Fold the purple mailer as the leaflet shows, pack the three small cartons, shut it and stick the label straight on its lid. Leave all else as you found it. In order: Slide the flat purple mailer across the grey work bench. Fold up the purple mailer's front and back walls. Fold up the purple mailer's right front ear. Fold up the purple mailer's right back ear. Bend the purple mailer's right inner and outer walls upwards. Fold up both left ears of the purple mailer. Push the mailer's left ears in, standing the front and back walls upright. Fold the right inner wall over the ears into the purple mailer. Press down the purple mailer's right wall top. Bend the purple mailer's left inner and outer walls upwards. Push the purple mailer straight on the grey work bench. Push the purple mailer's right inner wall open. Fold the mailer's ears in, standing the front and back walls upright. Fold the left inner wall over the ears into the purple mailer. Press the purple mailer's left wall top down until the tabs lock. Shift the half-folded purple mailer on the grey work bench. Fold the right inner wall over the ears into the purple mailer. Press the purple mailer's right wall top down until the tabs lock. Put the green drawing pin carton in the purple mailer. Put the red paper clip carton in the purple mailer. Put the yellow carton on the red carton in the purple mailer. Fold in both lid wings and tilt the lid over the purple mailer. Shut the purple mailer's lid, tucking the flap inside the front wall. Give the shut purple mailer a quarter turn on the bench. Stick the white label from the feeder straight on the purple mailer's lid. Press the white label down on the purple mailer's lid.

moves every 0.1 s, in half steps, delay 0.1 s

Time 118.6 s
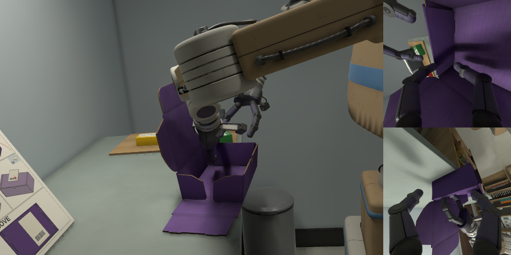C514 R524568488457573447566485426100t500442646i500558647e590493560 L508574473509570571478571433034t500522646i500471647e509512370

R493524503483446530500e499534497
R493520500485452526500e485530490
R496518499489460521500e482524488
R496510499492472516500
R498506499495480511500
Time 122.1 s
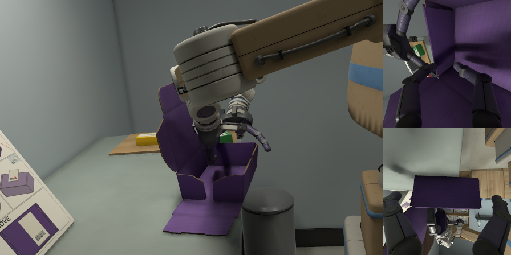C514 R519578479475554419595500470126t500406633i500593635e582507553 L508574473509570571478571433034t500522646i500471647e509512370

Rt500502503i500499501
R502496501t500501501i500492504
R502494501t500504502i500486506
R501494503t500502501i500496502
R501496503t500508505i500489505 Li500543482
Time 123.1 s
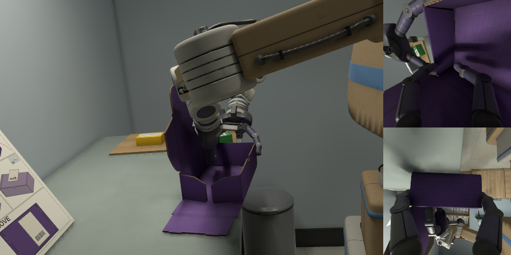C514 R519577478474554420595500469126t500424643i500571646e581507553 L508574473509570571478571433034t500522646i500471647e509512370

Rt500515507i500478507
R501496503t500511505i500485506
Rt500507503i500489504
Rt500505502i500491503
Rt500506502
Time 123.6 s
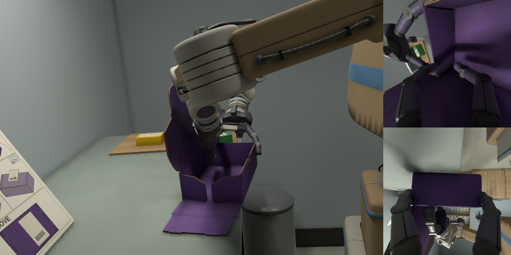C514 R519577478474554420595500469126t500423645i500574646e582507554 L508574473509570571478571433034t500522646i500471647e509512370

Rt500508503i500487504
Ri500485505
Ri500486505 Li500544482
hold
hold
Rt500510504i500483505
Rt500512504i500481505
Ri500480505
Rt500513504
Rt500512504i500481505
Rt500511504i500483505 Li500544481
Rt500509504i500485505
Rt500508503i500487504
hold
Rt500510504i500483505
hold
hold
Rt500511504i500482505
Rt500512504i500480505
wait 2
Rt500511504i500482505
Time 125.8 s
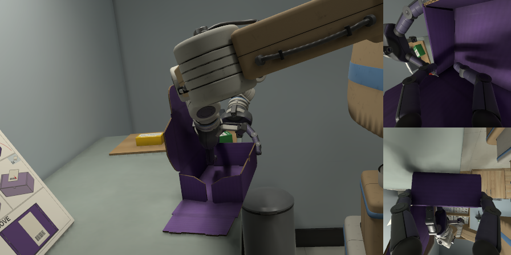C514 R519577478474554420595500469126t500422645i500574646e582507554 L508574473509570571478571433034t500522646i500471647e509512370

Rt500510504i500484505
Ri500485505
Rt500509504
Rt500510504i500483505
Rt500512504i500480505
Rt500515505i500476506
Ri500475506
Ri500477506
Rt500513505i500478506
L503536488
Rt500512504i500480505 L503538488
L502540489
Rt500514505i500478506 L504542491
L504544491
Rt500513504i500480505 L504544491484500502500
hold
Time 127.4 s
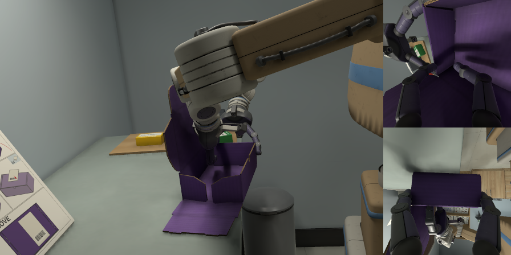C514 R519577478474554420595500469126t500423645i500573647e582507554 L508574473509569572478572434034t500522646i500471647e509512370

hold
Rt500511504i500481505
Rt500510504i500484505
Rt500508503i500486504
Rt500508503i500488504
Rt500508503
Li500544482
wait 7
Li500544483
hold
hold
hold
hold
hold
hold
Li500543483
hold
hold
hold
hold
Li500543484
hold
hold
hold
Rt500507503i500488504
Rt500503501i500495502
Rt500499500i500501500
Rt500497499i500503499
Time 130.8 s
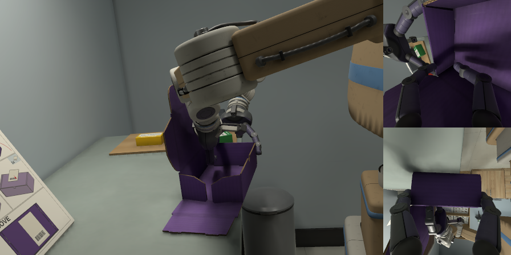C514 R519577478474554420595500469126t500422644i500574646e582507554 L508574473510569572477572434035t500522646i500471647e509512370

Rt500496498i500504498
Rt500496497i500506496
Rt500498498i500505496
Rt500500499i500504497
Ri500501499
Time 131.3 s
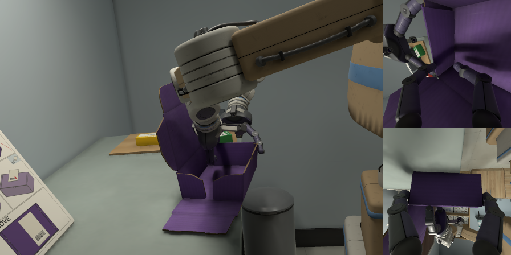C514 R519577478474554420595500469126t500416641i500581643e582506553 L508574473510569572477572434035t500522646i500470647e509512370

Rt500502502i500500501
Ri500499501
hold
Rt500502501
hold
Rt500503501
R506496509
R510492521
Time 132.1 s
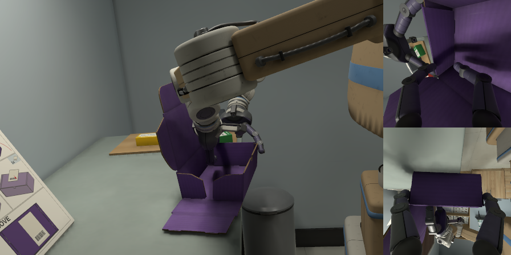C514 R519577478474554420595500469126t500417642i500581642e582506553 L508574473510569572477572434035t500522646i500470647e509512370

R513492528
R513492528t500501500i500496502
R509492520t500499500i500495503
R505494510
R503496502i500496503
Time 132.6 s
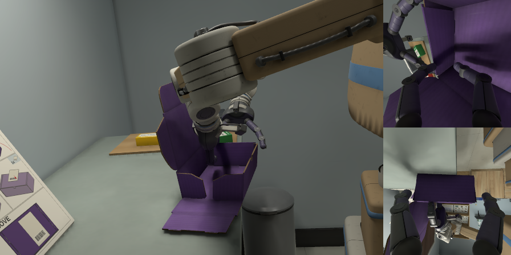C514 R521575484474554420595500469126t500419642i500578644e586505557 L508574473510569572477572434036t500522646i500470647e509512370

R504496501503500499500i500495502
Ri500494502
Ri500494501
Rt500500499i500495500
Ri500496500
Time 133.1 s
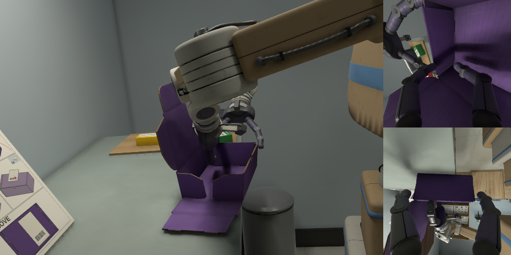C514 R522575484474555420595500469126t500419643i500571647e586504557 L508574473510569572477572434036t500522646i500470647e509512370

Ri500496500 Li500544483
Ri500496500
R502498501i500496500
R503496502i500496499
R506496502503500499500i500496499
R504496501i500496499
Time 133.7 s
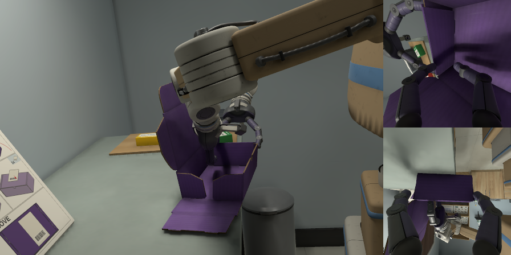C514 R522575485474555420595500469126t500419642i500563647e586504557 L508574473510569572477572434036t500522646i500470647e509512370

R504496501i500495500
R504496501501500498500i500494500
R504496501503500499500i500494500
R504494501i500494500
R503496502i500494500
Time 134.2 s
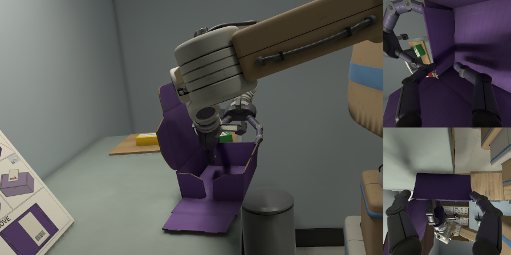C514 R523574485475557422595500469120t500419642i500555646e587502558 L508574473510569572478572434036t500522646i500470647e509512370

R503496502501500498500i500494500
R503496502503500499500i500494500
R504496501503500499500i500494500
R506496502i500494500
R506496502501500498500i500494500
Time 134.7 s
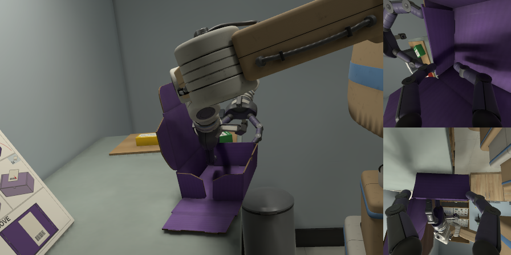C514 R524573486475558423595500469111t500419642i500547646e587501558 L508574473510569572478572434036t500522646i500470647e509512370

R504496501503500499500i500494500
R503494499503500499500i500495500
R501490498506500499500i500495500e494482498
R499488497509500497500i500495500
R499486494509500497500i500495500 Li500545482
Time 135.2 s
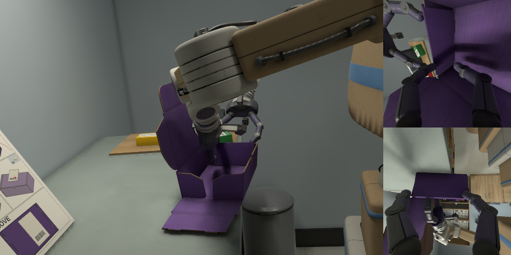C514 R525572486475561425595500469104t500419642i500539646e588499558 L508574473510569572478572434036t500522646i500470647e509512370

R499486494509500497500i500495500
R498486496511500498500i500495500
R498486496511498498500i500495500
R499486494509498497500i500495500
R499486494509500497500i500496500
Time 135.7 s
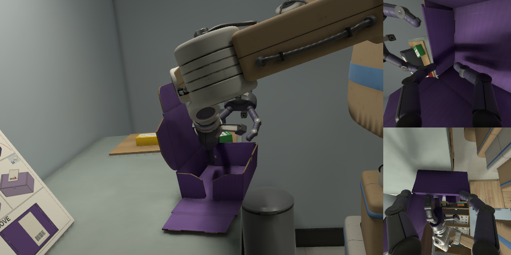C514 R524569485477568430595501470097t500419642i500532646e585494557 L508574473510569572478572434036t500522646i500470647e509512370

R499486497510500495500i500496500
R498486496509500497500i500496500
R499488494509500497500i500496500
R499488494511500498500i500496500
R497486493511500498500t500499500i500496500
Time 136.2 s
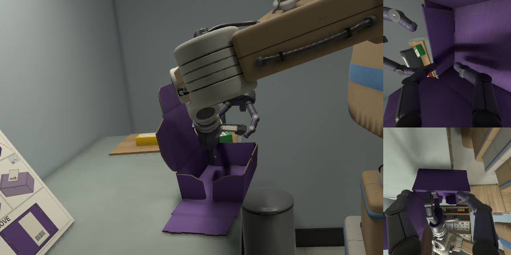C514 R524567484480575437595499469091t500419642i500527646e582489555 L508574473510569572478572434035t500522646i500470647e509512370

R497486491510498499500i500496500
R495486490509496501500i500496501
R494486487509496501500i500496500
R493486486509496504500i500496500
R491486485509494504500i500495500
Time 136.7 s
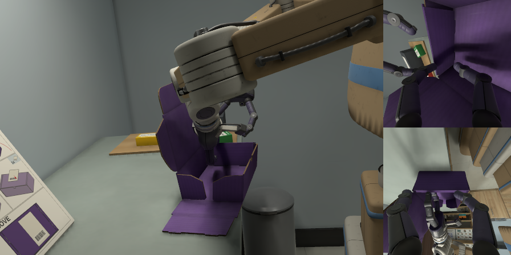C514 R524566484483581444594497467085t500420643i500521647e579485552 L508574473510569572477572434035t500522646i500471646e509512370

R490488482509494504500i500495500
R490490479509492504500i500495500 L505544489i500543483
R490490482509492504500i500495500
R490490479509492504500i500495500 Li500542484
R490492479509492504500i500495500 Li500542485
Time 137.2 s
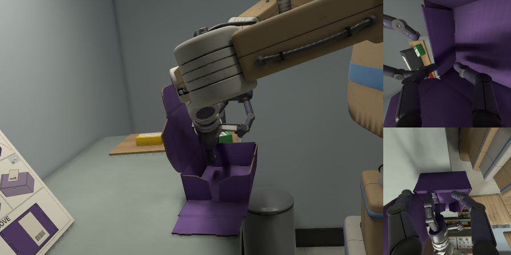C514 R523566482485586452594497466079t500419642i500515647e574482547 L508574473510569572478572434033t500522646i500472645e509512370

R491492477509492504500i500495500
R491492480509492504500i500495500 Li500540486
R490492479508490503500i500495500 Li500540487
R490496482508490503500i500495500
R497502491509494501500t500512504i500493497 Li500541487
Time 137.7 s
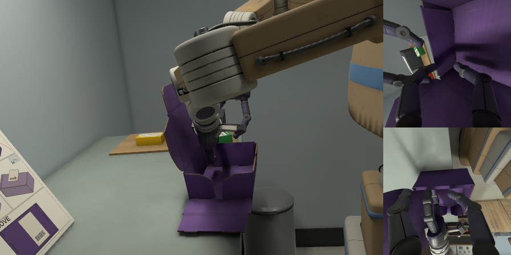C514 R521565479487590459595499468071t500420643i500508647e569479541 L508574473509569572478572434034t500522646i500472646e509512370

R498500496t500535505i500479488 Li500541487
R498500499t500548502i500466475
Rt500549496i500463469
Rt500497498i500515510 Li500546484
Rt500504499i500526519 Li500548483
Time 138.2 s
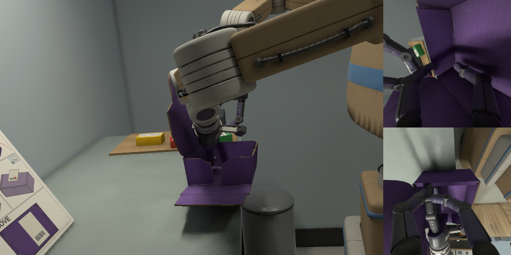C514 R519566479486591462595501468002t500455647i500473623e567478538 L508575473509569572478572434040t500522646i500465649e509513370

Rt500504499i500531522 Li500549482
Rt500505499 Li500550480
Rt500497500 Li500550479
Rt500495500 Li500551478
Rt500498500
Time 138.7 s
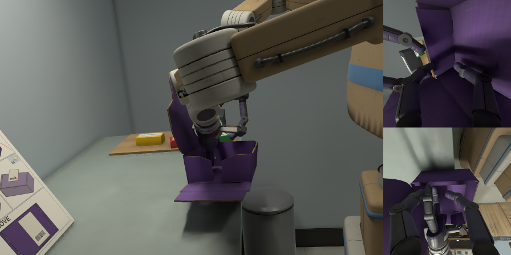C514 R520566478487591461595500469040t500447646i500504646e567478538 L508575474509569572478572434040t500522646i500465649e509513370

Rt500505500
Rt500509500
Rt500510500
Rt500509500
Rt500508500
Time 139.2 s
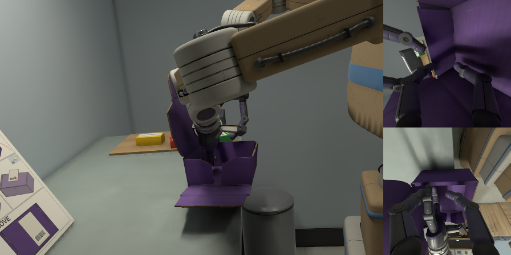C514 R520566478487591461595500469039t500449646i500504646e567478538 L508575474509569572478572434039t500522646i500467648e509513370

Rt500508500
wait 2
Rt500510500i500491496
Rt500525498i500474484
Rt500508501i500501501
Rt500507500
hold
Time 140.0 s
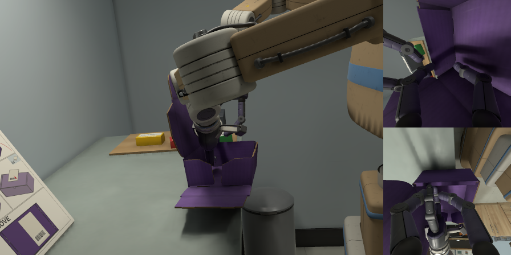C514 R519566478487591461595501469019t500453646i500488638e567478538 L508575474509569572478572434039t500522646i500467648e509513370

Rt500506500
hold
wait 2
Rt500503500i500499499
Rt500518499i500480489
Rt500506500i500501500
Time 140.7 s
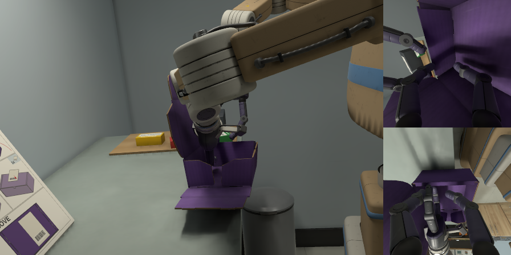C514 R520566478487591461595501469037t500450646i500503647e567478538 L508574474509569572478572434039t500522646i500467648e509513370

Rt500507500
Rt500507500
Rt500507500
Ri500502501
hold
